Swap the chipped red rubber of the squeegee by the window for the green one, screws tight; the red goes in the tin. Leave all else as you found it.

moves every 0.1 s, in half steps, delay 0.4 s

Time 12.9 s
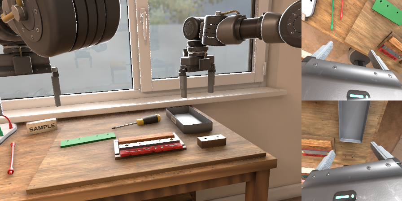C513 R540538433500600500586500550110e589488373 L428529373500600500586500550110e477484317

hold
B500500496
B501500486
B502500472
R504500502 L502500503 B504500459
B505500448
L503500505 B505500439
R502502499 B505500433
L502498499 B506500429
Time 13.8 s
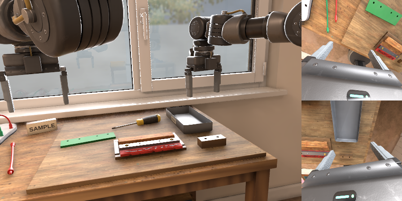C513 R545538434500600500588500547110e592488373 L431529378500600500588500547110e478484321

R501498497 B507500425
B506500427
B506500431
B505500438
B505500446
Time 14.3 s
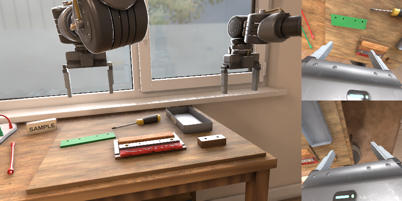C513 R582538438500600500598500522110e608488367 L457529414500600500598500522110e485484344

B504500457
B503500468
R498500501 L497500499 B501500482
L496500498
R496498500 L495500496
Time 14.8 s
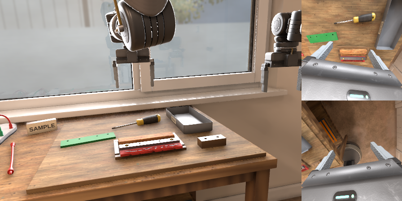C513 R615538433500600500600500498110e624488357 L488529439500600500600500498110e499484366

hold
hold
hold
hold
hold
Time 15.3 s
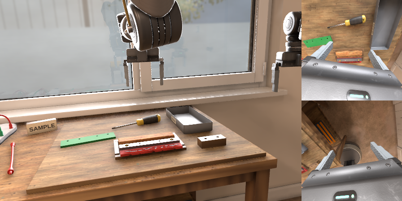C513 R620538431500600500600500493110e627488354 L494529443500600500600500493110e503484370

hold
R496490500511496499460 L498496504508508502460
R491480500521492497460 L496492509517516502460
R490472499529488498460 L497488511523522503460
R487468498533486497500 L498486513525524504461
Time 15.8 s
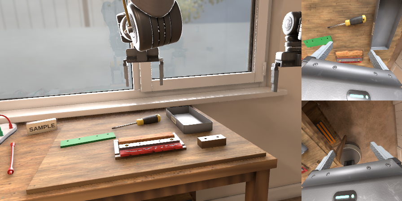C513 R620538431500600500600500494110e627488354 L494529443500600500600500494110e503484370

R487466501535486496461 L497486515528526505500
R485466502535486496500 L495486516528528505500
R485466502536486498500 L495486516528528505500
R484466500536486498500 L497486515525528504500
R486464499536486498500 L499484514523530503500
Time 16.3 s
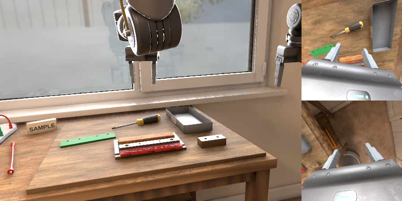C513 R618532431502598522600498502074e630492346 L493527445499599517597505478059e502487366

R485462497534484499500 L499484514523530503500
R483460498532480500500 L499484514520532503500
R480460497532478500500 L496484514516534505500
R477460497531478501500 L497482515514536504500
R477458497529476502500e504504459 L498482513510536506500
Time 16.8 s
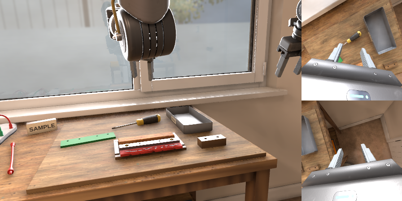C513 R614523431499586552599493514056e639495334 L492523450503592539588516455056e499490360

R479456496529474502500e503502464 L499482514506536506500
R479458496527474503500 L496482514502536508500e535464563
R478458494525472504500 L496480514496536509500e556452579
R477458492523470503500 L497480511488534511500e559446579
R476456490521468504500 L497480511481530515500e540446571
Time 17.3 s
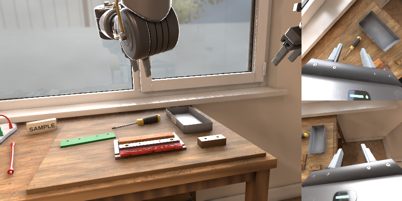C513 R608512431486569571594487531056e643496323 L492518453513587548569527433056e500488362

R475456489518466504500 L496480509477526516500e515456556
R473454488515464503500 L492478509470520517500e495466544
R472452486512462500500 L486476508469512518500e479472535
R471454484508462498500 L485478506467504519500e468476529
R473454485503462498500 L488480507467498519500e465480524
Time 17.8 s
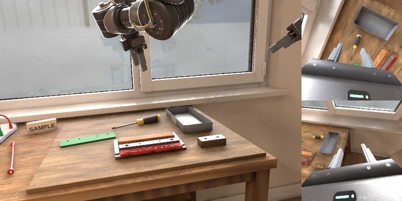C513 R602501429465552578584481551056e651495319 L491514456518591536544526414056e511477380

R473454485501462497500 L490482506470496517500e464490513
R474454483497462495500 L491484505477496513500e467498503
R474452483493462492500 L497492502488498507500e480502497
R473452481491464492500
R475452480487466489500e529424612
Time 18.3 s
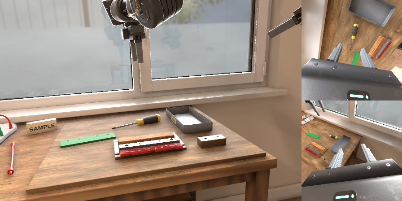C513 R595489425441547566563476574056e667488331 L488508458505600508535506407056e506470389

R475452480483468487500e525408617
R478452482479472484500e516396617
R478452482478474481500e502390614
R479452480476476482500e492390603
R479452480476476482500e484390594
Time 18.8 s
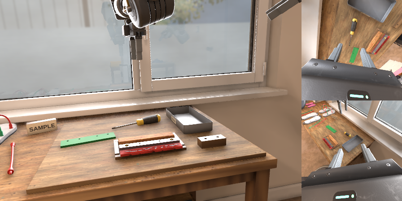C513 R588477419428556541535479591056e678473356 L487507459500600500536500407056e501470389

R484460484478480482500e482402574
R489466488482486485500e483418555
R493482492491492492500e489452529
hold
hold
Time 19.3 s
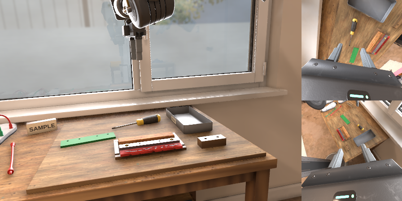C513 R583465414432572512511494599056e679446383 L487507459500600500536500407056e501470389

hold
R500502500 L500502500
R500510500e500510500 L500510500e500510500
R500520500e498522501 L499522498e500522500
R500532500e498534501 L499534498e500534500
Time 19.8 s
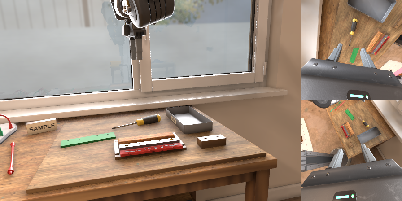C513 R582462413435576504506500600056e676435390 L487507459500600500536500407056e501470389

R500542500e500542500 L500544500e497540499
R500554500e501548497 L500552500e495546498
R500550500e501548497 L500548500e497546499
R500546500e500546500 L500546500e497544499
R500542500e500542500 L500542500e500542500
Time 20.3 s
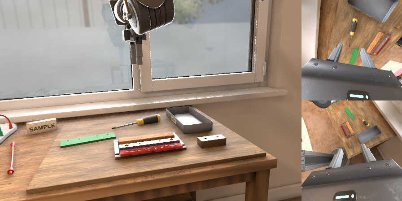C513 R582467413435576504506500600056e676439390 L487512459500600500536500407056e501474389

R500540500e498540501 L500540500e500542500
R500540500e498542501 L500540500e500542500
R500540500e498540501 L500540500e500542500
R499542498e500542500 L500542500e500542500
R500542500e500542500 L500542500e500542500
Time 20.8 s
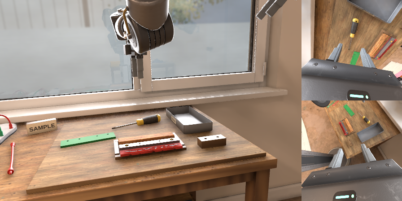C513 R582480413435576504506500600056e676451390 L487525459500600500536500407056e500485389

R502542499e500540500 L500540500e501542502
R502542499e501542502 L499542498e501544502
R500544500e498544501 L500544500e500544500
R500542500e498542501 L500542500e500544500
R500542500e500542500 L500542500e500542500
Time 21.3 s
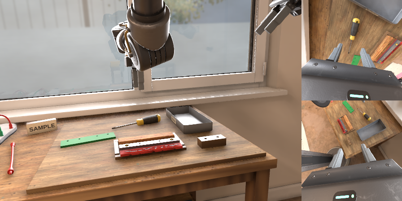C513 R582491413435576504506500600056e676462390 L487536459500600500536500407056e500496389

R499540498e500540500 L500540500e500542500
R499542498e498542501 L500542500e500542500
R500538500e499540503 L500540500e503542501
R500532500e498536505 L499532498e506542503
R500520500e499524503 L500520500e506528503
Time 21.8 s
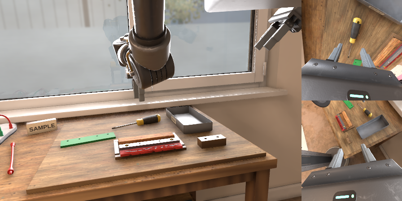C513 R582502413435576504506500600056e677474390 L487547459500600500536500407056e500508389

hold
hold
hold
hold
hold
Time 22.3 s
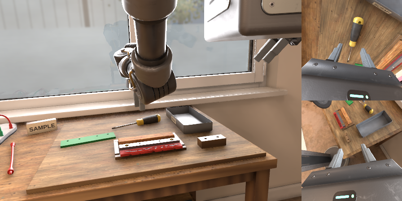C513 R582510413435576504507500600056e676483391 L487555459500600500536500407056e501518389

L505526497500498500500
L509552495
L508568493
L503566498
L502558499
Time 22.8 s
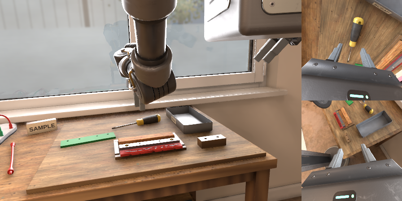C513 R582510413435576504506500600056e676483391 L487555459500600500536500407056e501518390

L500540500
L500520500
hold
L499506498
L499506498500500500460
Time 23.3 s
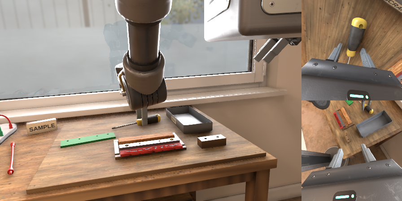C513 R582510413435576504506500600056e676483390 L488571458500600500537500407056e495521386

L499506498500500500460
L499506498500500500460
L500506500500500500460
L498506501500500500472
hold
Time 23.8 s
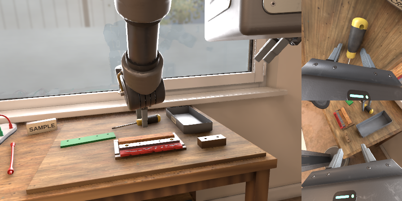C513 R582510413435576504506500600056e676483390 L489572458500600500537500407050e494521385

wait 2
L498480501
L500452500501500502500
L507424501508498502500
L515414498515498503500
L523430496526496501500
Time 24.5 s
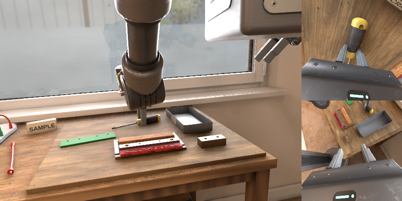C513 R582510412435576504506500600056e676483390 L489571458500600500537500407028e494521385

L528454496533494502500
L529472498536494503500
L530478499539494503500
L529482498539494503500
L530482497539494503500
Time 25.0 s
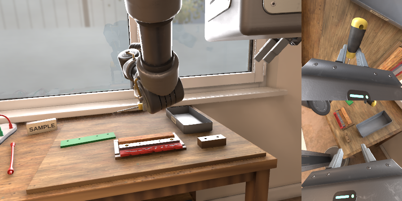C513 R582510413435576504506500600056e676483391 L492554458499599514539514409028e505523384

L532478496538496502500
L536478494538498499500
L540476493539502496500
L543476492538506494500
L544478489535510492500
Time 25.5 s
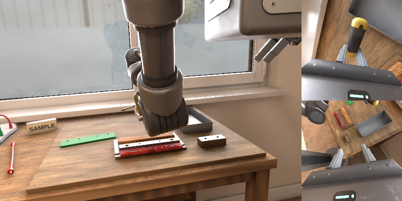C513 R582510413435576504506500600056e676483391 L500548457493588547543545422028e506533369

L544482489529512490500e329442502
L543484487526514490500e353424516
L548482484525518488500
L548480480527520487500
L552478475525524483500
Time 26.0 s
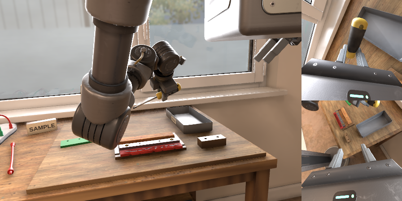C513 R582510413435576504506500600056e676483390 L510542455497570571543565437028e474534359

L556478473521526484500
L565478468513530483500e486494492
L568482466507534484500e481482504
L567484464500536484500e477470516
L563488462492536486500
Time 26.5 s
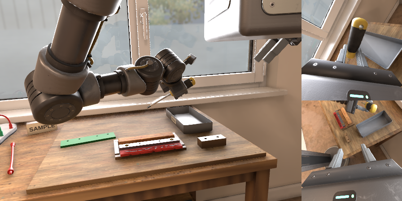C513 R582510413435576504506500600056e676483390 L524537449521550584542573446028e448519362

L558492460486534487500
L555494460481534490500
L553496459477532492500
L549496461474530494500
L543498462469526497500
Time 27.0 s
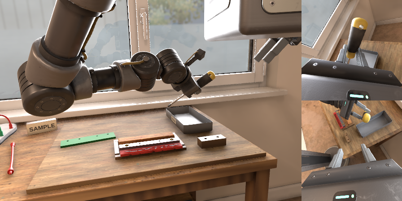C513 R582510413435576504506500600056e676483390 L541533440551544574534569436028e444515364

L539498464466522501500
L533500465465520504500
L530500467464518505500
L528500468464516505500
L528498468464516506500
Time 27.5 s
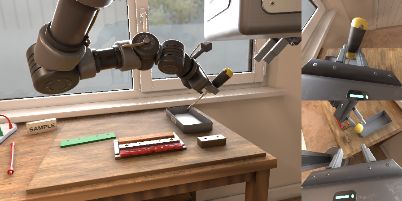C513 R582510413435576504507500600056e676483390 L553532430569552550521552417028e444505376

L529498465464516506500
L528498468466514505500
L524498473472512504500
L516498479479510503500
L508498486487506501500
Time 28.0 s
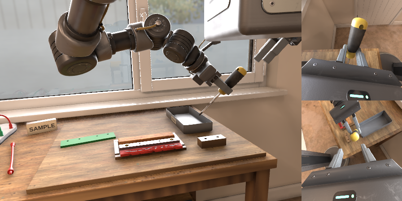C513 R582510413435576504506500600056e676483390 L562532420573566517503521402028e452497390

L505498493494504501500
L502498496496502500500
L502500499
hold
hold
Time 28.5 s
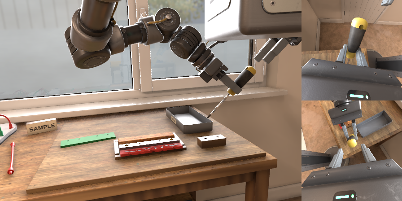C513 R582510413435576504506500600056e676483390 L567532414572570497495501400028e460493397

hold
R489514501e498500501
R477532504e493500504
R464546506e491496508
R459552505e489496509
R460548502e483500510 L500498500
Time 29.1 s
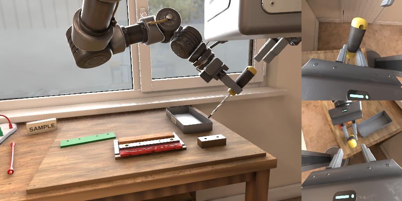C513 R582510413435576504506500600056e676483390 L567532414572570495494500400028e460493397

R466540501e479510507
R475530500
R479524500
R488514500
hold
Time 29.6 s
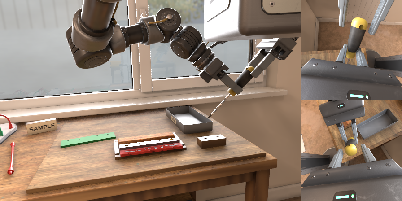C513 R573521414435576504506500600056e673483392 L567532414572570495494500400028e460493397

R500500500
R500500500500500500460
R500500500500500500460
R500500500500500500460
hold
